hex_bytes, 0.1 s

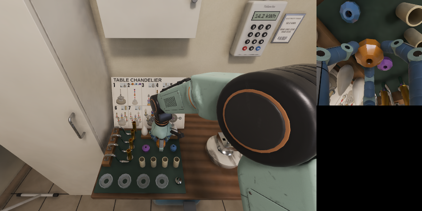R 14 561 372, -1 100 0, -87 0 -49, 39, tips 0 -26 146, 24 14 146, -24 14 146. Base. Head 0 41. Camera 636, 0 66 75, 100 0 0

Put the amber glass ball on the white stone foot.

84F77A718800800800D5280080080080080080080F7F4800800800800800800
